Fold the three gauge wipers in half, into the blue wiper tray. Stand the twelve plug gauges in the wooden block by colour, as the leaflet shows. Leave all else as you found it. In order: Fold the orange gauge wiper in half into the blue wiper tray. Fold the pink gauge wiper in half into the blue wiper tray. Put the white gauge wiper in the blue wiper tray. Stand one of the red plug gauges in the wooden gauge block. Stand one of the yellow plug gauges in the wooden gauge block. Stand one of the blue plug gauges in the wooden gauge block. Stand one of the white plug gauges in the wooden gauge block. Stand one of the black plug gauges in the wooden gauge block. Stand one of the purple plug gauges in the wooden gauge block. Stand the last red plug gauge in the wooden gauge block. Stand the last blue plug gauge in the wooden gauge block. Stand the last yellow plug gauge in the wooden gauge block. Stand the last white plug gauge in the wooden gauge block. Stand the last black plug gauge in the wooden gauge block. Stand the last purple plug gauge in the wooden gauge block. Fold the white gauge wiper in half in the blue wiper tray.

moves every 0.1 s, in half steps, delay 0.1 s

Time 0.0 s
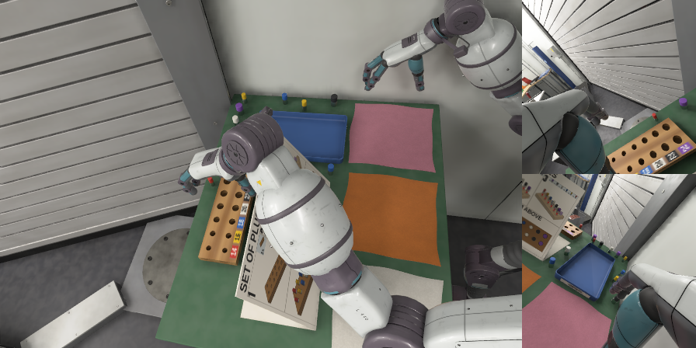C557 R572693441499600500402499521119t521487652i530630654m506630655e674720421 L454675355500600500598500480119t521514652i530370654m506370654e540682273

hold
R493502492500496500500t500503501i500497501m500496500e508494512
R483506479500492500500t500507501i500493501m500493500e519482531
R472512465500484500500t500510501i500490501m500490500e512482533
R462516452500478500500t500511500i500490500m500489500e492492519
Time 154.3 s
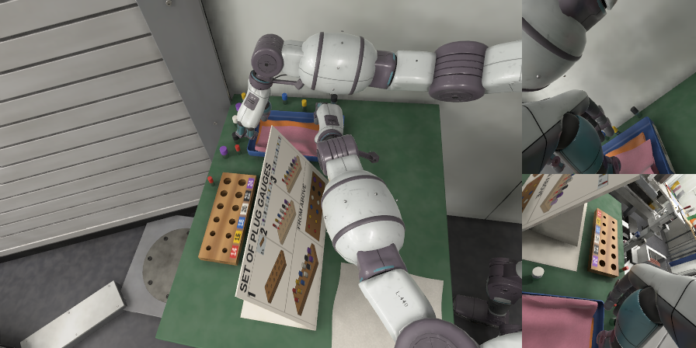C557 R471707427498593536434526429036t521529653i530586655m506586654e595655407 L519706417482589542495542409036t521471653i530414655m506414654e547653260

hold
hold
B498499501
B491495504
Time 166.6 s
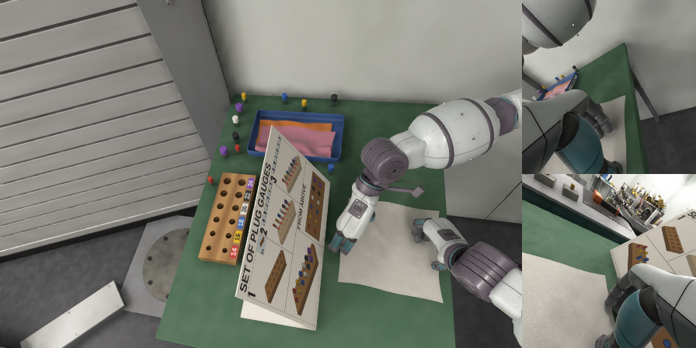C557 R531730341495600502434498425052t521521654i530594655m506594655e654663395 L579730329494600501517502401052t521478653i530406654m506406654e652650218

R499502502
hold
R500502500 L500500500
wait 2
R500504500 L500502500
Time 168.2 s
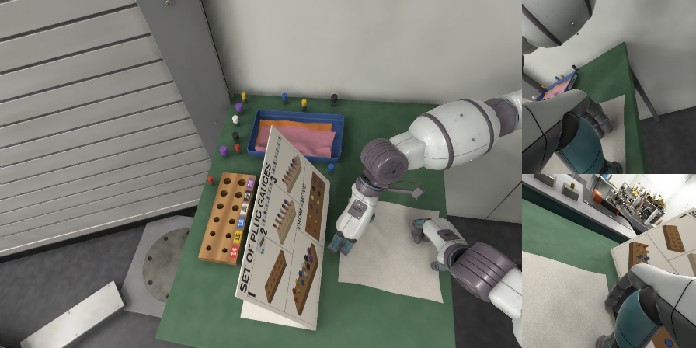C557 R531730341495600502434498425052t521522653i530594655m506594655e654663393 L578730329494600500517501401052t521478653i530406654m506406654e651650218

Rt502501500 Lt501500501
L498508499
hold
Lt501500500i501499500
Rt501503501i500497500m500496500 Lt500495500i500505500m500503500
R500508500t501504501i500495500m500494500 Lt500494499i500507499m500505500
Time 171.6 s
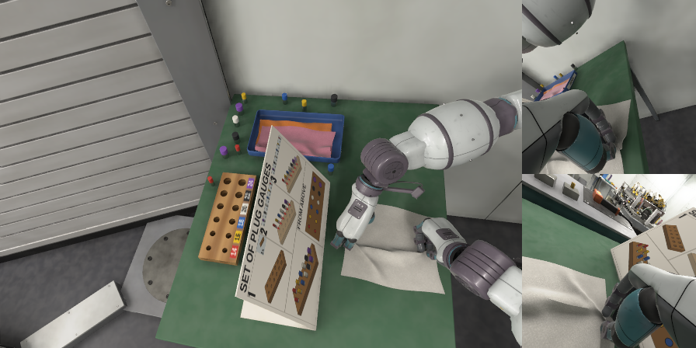C557 R530731341495600502434498425001t522550650i530569652m506572653e654663394 L578731330494600499517500401000t523449650i530431652m506429653e651650219

Rt500501500i500499500m500499500 Lt499506502
R500506500t500498501i500500501m500500501 Li500498501
Rt500496501i500501501m500501501 Lt500505501
Rt500496502 Li500498501
Rt500496502i500502501 Lt500505501
Rt499496501i500503501 Lm500499501
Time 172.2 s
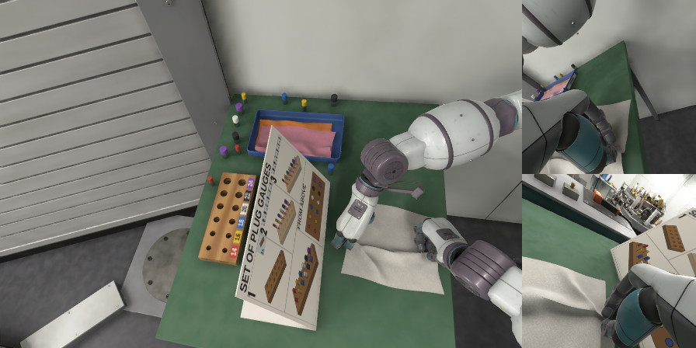C557 R530731341495600502434498425003t522547651i530569653m506572653e654663394 L578731330494600499517500401004t522454651i530430653m506429654e651650219

Ri500502501m500500501 Li500497502
Li500497501
R500504500t500494502i500505502m500502501 L498506499t500506501i500494501m500497500
R500500500t500486502i500514502m500511501 L498502499t500513502i500486502m500488501
R500496500t500479502i500517501m500516500 L498498499500500500500t500521502i500478502m500484500
R499494502t500479500i500520500m500516499 L498494499t500521501i500478501m500484500
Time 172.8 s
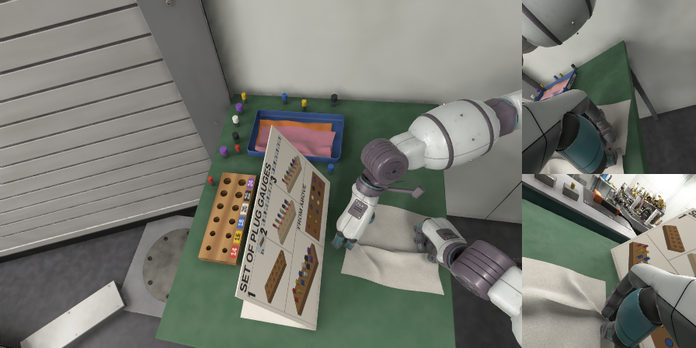C557 R531730341495600502434498425019t522538653i530576655m506579655e655663394 L578730329495600499517500401018t522461653i530424654m506421655e651650218

R502492504t500486500i500516500m500513500 L498496499t500518500i500485499m500487499
R508494506t500494500i500510500m500508500 L498496499t500513500m500492500
R511500509t500498500i500504500 Lt500504500i500498500
R511504509 Lt500499500
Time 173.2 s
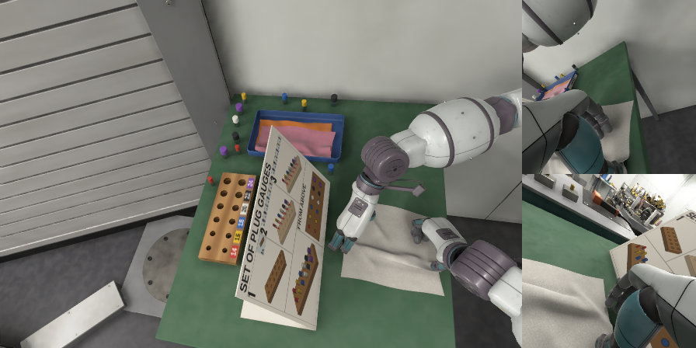C557 R531729342495600502434498425053t521521653i530595655m506594655e655664396 L578729329494600499517500401055t521481653i530405654m506406654e651649218

L498504499t500496500
R503504500 L498506499i500501500
R501508498
R501510498 L501508498
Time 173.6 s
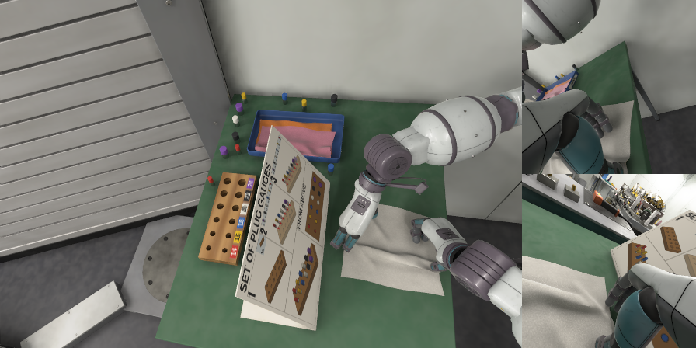C557 R532729343495600502434498425054t521521653i530595655m506595654e656665398 L578729329494600499517500401054t521480653i530404655m506405655e651649218

hold
hold
L502502501
hold
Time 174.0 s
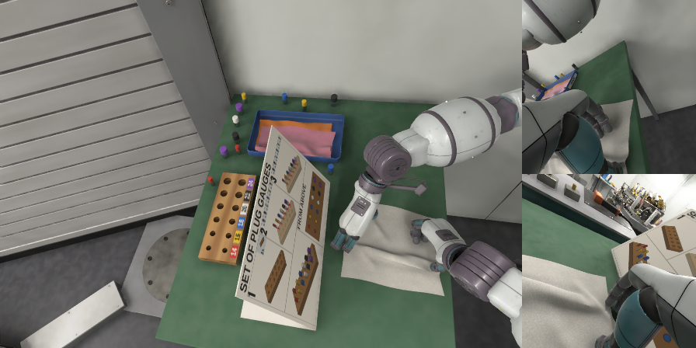C557 R532730343495600502434498425054t521521653i530595655m506595654e656665397 L578730329494600499517500401054t521479653i530405654m506405655e651650218

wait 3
L502504501
hold
Lt501499500
hold
hold
L500504500
R500504500 L500506500t502498500
R499508502 L500508500
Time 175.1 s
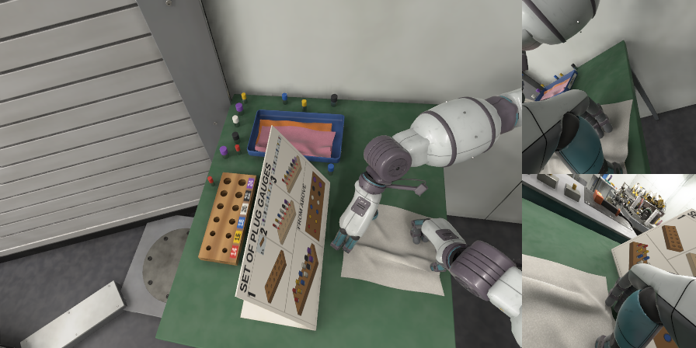C557 R533730343495600502434498425054t521521653i530595655m506595654e656665397 L578730329494600499517500401054t521480653i530405654m506405655e651650218

R499512502
R499512502 L500510500
R499514502
Lt502498500
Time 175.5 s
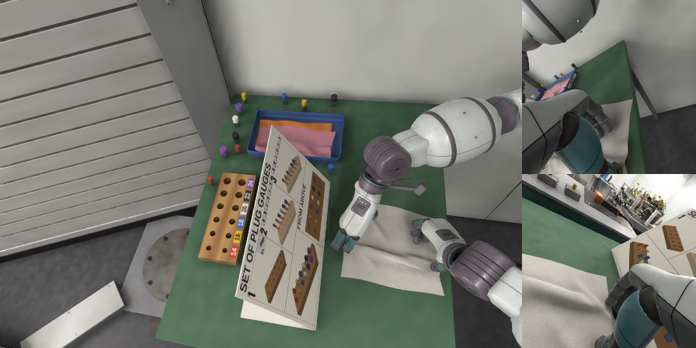C557 R532730343495600502434498425054t521520653i530595654m506595654e656665397 L578730329494600499517500401054t521480653i530405654m506405655e651650219

R499512502
hold
Lt503498500
R500510503t500501500
L500508500
hold
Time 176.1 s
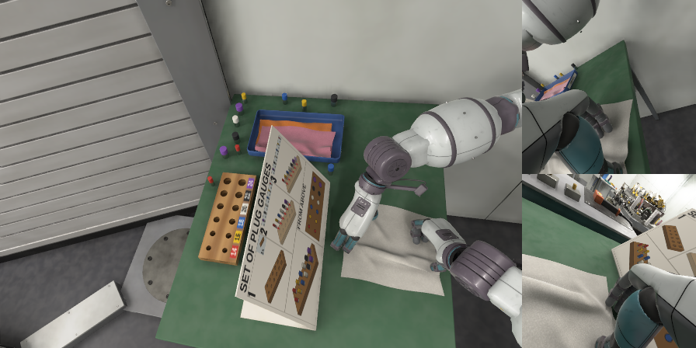C557 R533730343495600502434498425054t521520653i529595654m506595654e656665397 L578730329494600499517500401054t521480653i530405654m506405655e651650219

Ri501500501
Rt501501500 Li501500501
Lt504498501
R499510502
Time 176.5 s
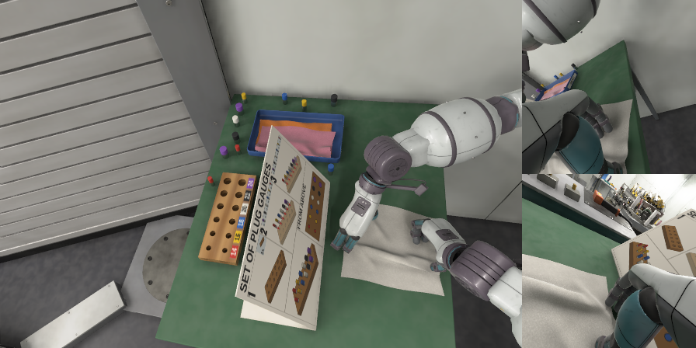C557 R533730343495600502434498425054t521521653i530595655m506595654e656665397 L578730329494600499517500401054t521480653i530405655m506405655e651650219

L502508501
R499506502496498499500 L502506501494500501500i500499500
R500502503489498501500 L500502503489500501500
R500502503485500503500 L500502503485500503500t501499500
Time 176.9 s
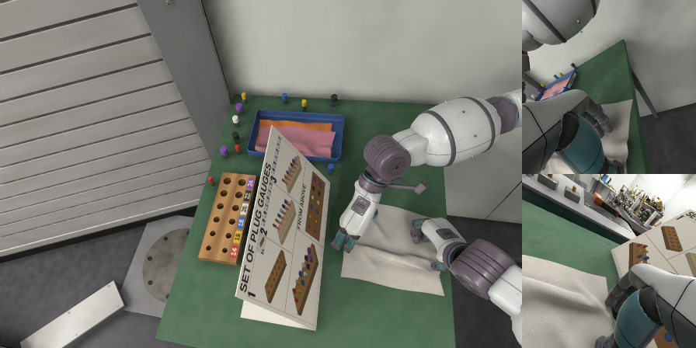C557 R533730343494600498435495425054t521521653i530595655m506595654e657666398 L578730329494600496517497402052t524478654i530405655m506405655e650649219

R500502503485500503500i500500499 L500502503482500503500t498501499
R500504503485500503500 L500504503483500502500t497501499
R498506503488500503500t501501501 L500506503486500502500
R498508506i499500500 L499508504t499501500i500499500
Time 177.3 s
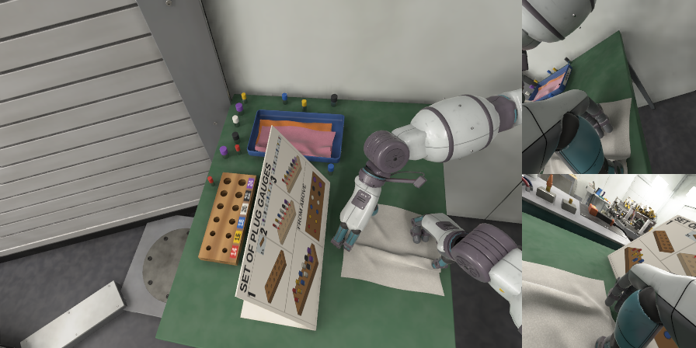C557 R533729343493599489435487425054t521520653i530595654m506595654e658668399 L578729330492599487517488402053t522478653i530405655m506405655e648647221

R498510509496502502500 L500510510
R497510513 L499510517
R496512517 L500510526i500497500
R495512522 L499508533i501494500
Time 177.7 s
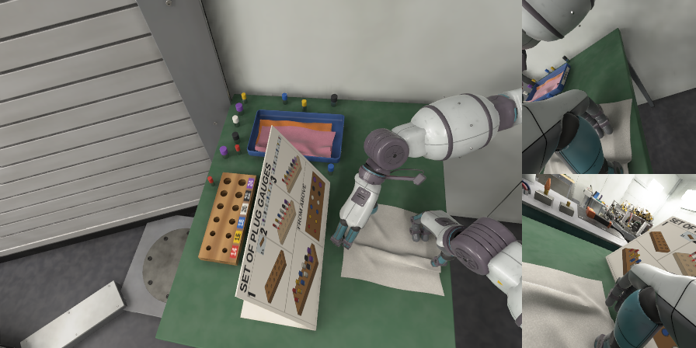C557 R532729344492599487434485426053t524522654i530595654m506595654e659669400 L578729332492598485518486403051t522479653i529410654m506405655e646647224

R494510526t497499499 L500510536i501492501
R495510529t495497499 L500510536i501490501
R496510525t494495499 L500510536i501489502
R497510520t494494500 L500510528i501487502
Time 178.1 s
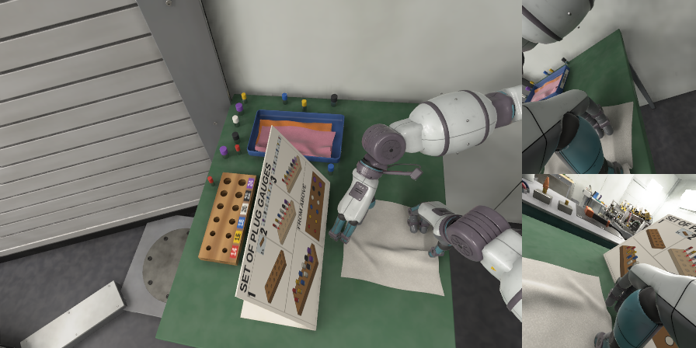C557 R532729349492599487434485426049t524525653i529595654m506595654e659668401 L578729338492598485518486403050t522479653i530412653m506405655e645648228

R496510515 L501510521i500485502
R497510510t494493501 Li500484502
Rt494492501 L499512507i500483501
Rt494492501 Li501482501
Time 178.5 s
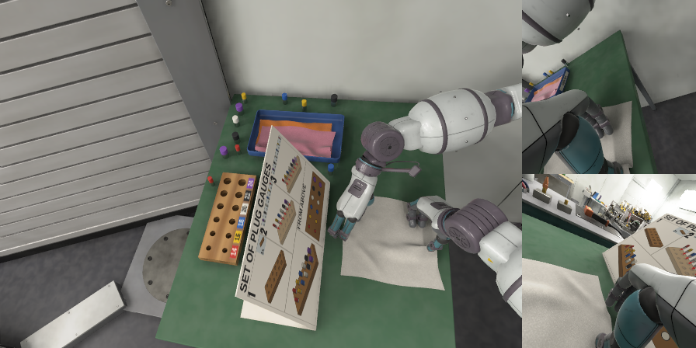C557 R531729350492599487434485426050t523524653i529595654m506595654e659668402 L578729341492598485518486403051t522479653i530411654m506405655e643648231

Rt495491500 L499512504i501481501
Rt495491500 Li501481501
R498510509500498500500 L499510504t500497500i500493502m500502500
R499506507t495490500 L499506504t500495500i500498501m500501500
R498500506503498500500 L499500504500502500500t500488498i500504500m500504499
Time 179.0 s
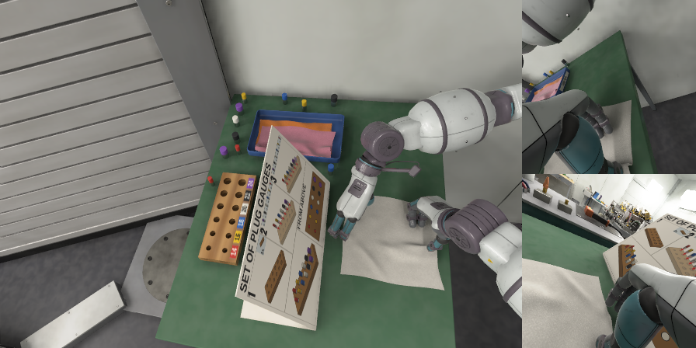C557 R531729350492599487435485426052t521522653i529595654m506595654e659668402 L578729341492599485517487402050t522478653i530409654m506406655e644648231

R499490504506498499500t497491501 L500490500503502500500t501482497i500510499m500506499
R498484499507498501500 L499480494508502499500m500506499
R502482488511496499500t501500500 L499480482514502498500t500508502i500495501m500499501
R506492479515496497500t503506500 L500492472518504497500t499513502i500491501
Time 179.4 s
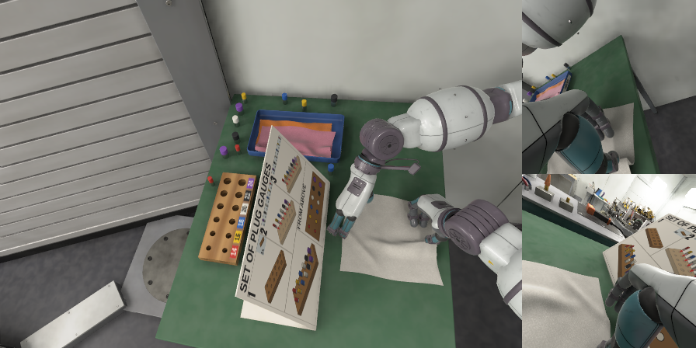C557 R531726350492599492436489424061t517513654i529595654m506595654e658666402 L578726341492599491516492402029t522463651i530417654m506411654e645648228

R500504503496502502500t504507500 L502506504494500501500
hold
Rt502503500 L500502523492498501500
hold
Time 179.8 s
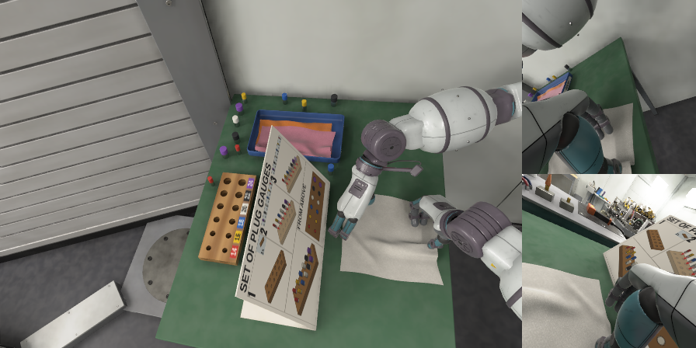C557 R531727350492599491435488425055t521519654i529595654m506595654e659667403 L578726341492599488516490402046t521475653i530408654m506408655e644648229

hold
R503502492503500500500 L503502490503500500500
R504502495504498498500 L503500490506500499500
R505500497507498498500 L503498487510502497500
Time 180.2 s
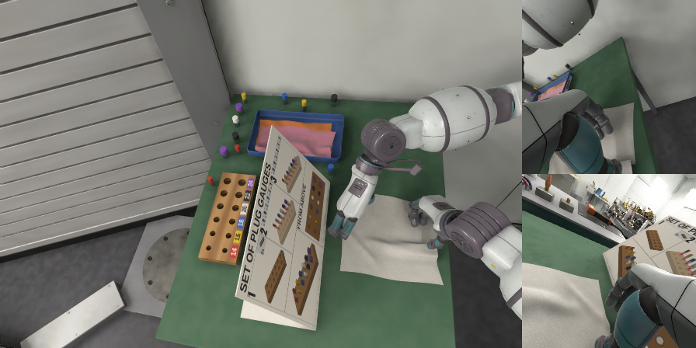C557 R531726350492599492436489424054t521521654i529595654m506595654e658667403 L578726340492599490516491402046t521475653i530408654m506408655e645648227

R505500494510498497500 L502498484511502496500
R507502491510498497500 L503500480512502497500
R506502489510498497500 L503504477512502497500
R506508492507498498500 L500512477510502497500
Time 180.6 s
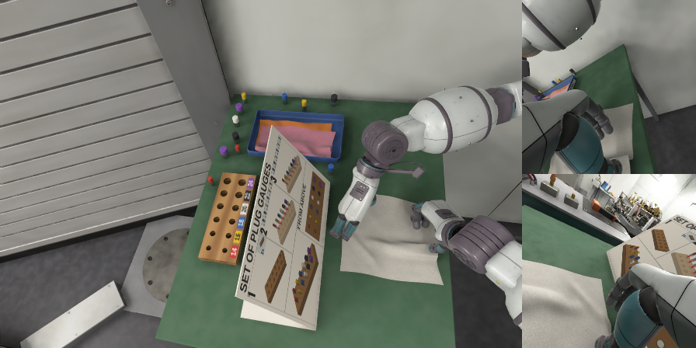C557 R532726349493600498436494423054t521521654i529595654m506595654e658666402 L578725337493600497515498401046t521475653i530408654m506408655e648649224

R505512494507498498500 L500514484507502498500
R504516498 L501518493
R501516498 L501520498
R500512500 L500514500
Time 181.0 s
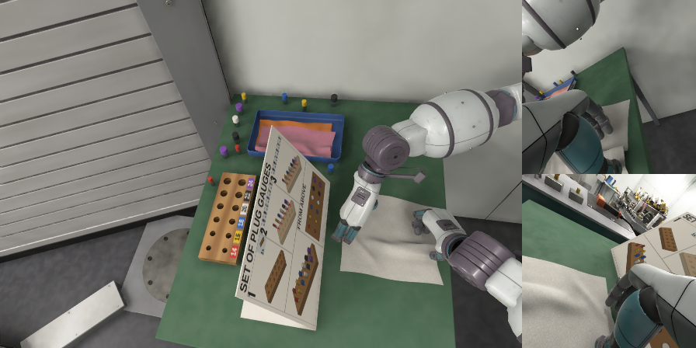C557 R533728348494600502437498422054t521521654i529595654m506595654e657666401 L579728335494600502514502401046t521475653i530408654m506408655e650651221

R500508500 L500510500
hold
hold
L500502500
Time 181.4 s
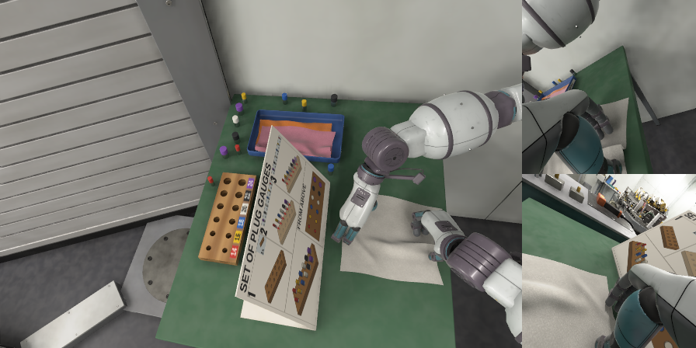C557 R533729348494600501437498422054t521521654i529595654m506595654e657666400 L578730335494600501514502401046t521475653i530408654m506408655e651652222

R500502500
hold
hold
hold
L502500501
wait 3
R500504500 L499502502
R500508500 L499506502
